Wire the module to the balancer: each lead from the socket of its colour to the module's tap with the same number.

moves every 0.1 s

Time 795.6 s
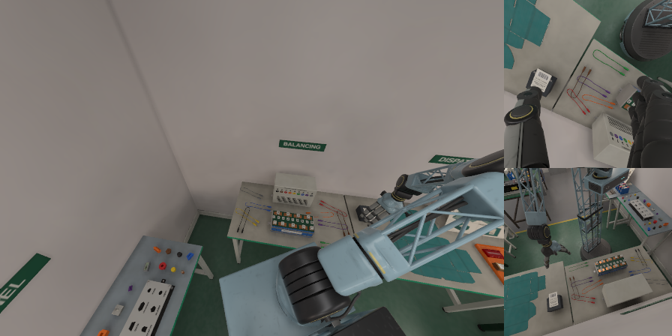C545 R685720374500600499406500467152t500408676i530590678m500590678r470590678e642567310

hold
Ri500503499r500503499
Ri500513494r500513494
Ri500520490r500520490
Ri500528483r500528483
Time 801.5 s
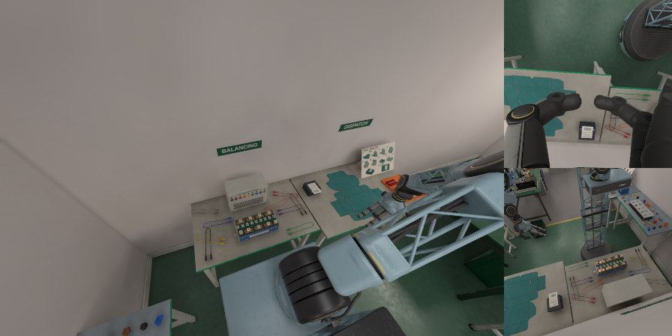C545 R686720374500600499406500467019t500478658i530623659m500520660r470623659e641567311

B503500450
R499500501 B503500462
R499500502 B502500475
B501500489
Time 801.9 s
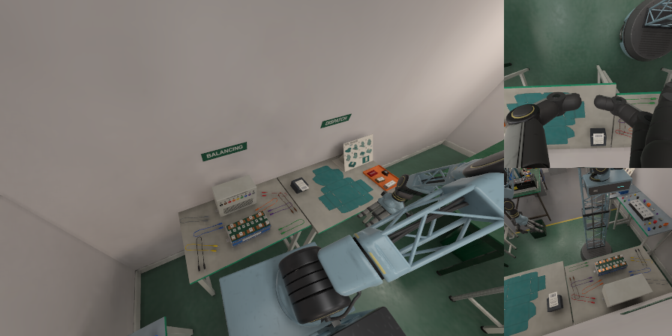C545 R686720374500600499406500467019t500478658i530623659m500520660r470623659e641567310

R498499502
hold
hold
R500500499
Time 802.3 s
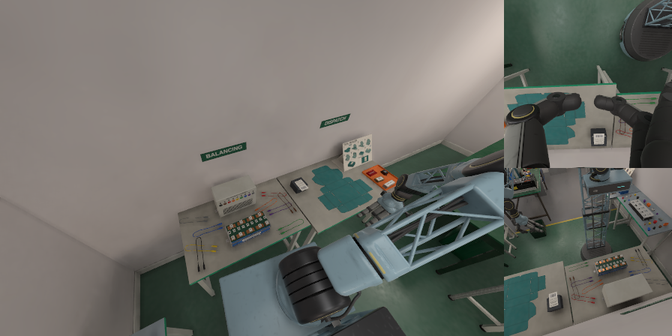C545 R685720374500600499406500467019t500478658i530623659m500520660r470623659e642567310

hold
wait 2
R500500500
R500503500e500503500
R500507500e500507500
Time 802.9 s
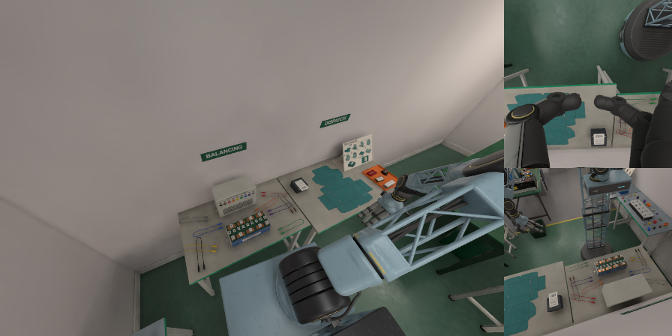C545 R685720374500600499406500467019t500478658i530623659m500520660r470623659e642566310

R499512500e500512500
R499515500e500515500
R499519500e500519500
R500522500e500522500
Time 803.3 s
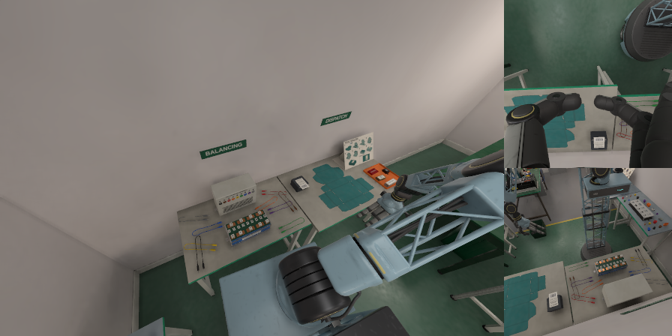C545 R685721374500600499406500467019t500478658i530623659m500520660r470623659e642566310

R500526500e501525501
R500527500e501525501
R500525500e501524501
R500523500e500522500
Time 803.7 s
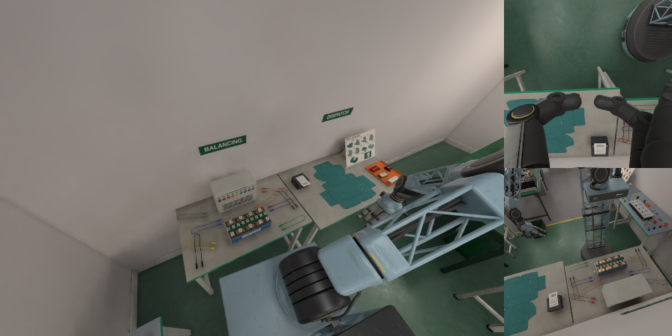C545 R685722374500600499406500467019t500478658i530623659m500520660r470623659e642567310

R499520499e499520500
R499520499e499521500
R500521500e499522499
R500525500e501525500
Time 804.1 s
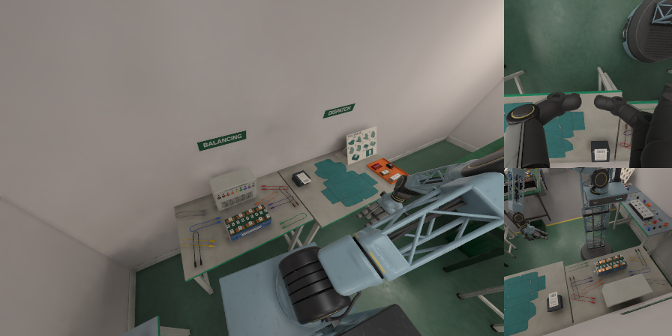C545 R685722374500600499406500467019t500478658i530623659m500520660r470623659e642566310

R500524500e501523500
R500520500e500520500
R500518500e499519500
R499521500e500521500
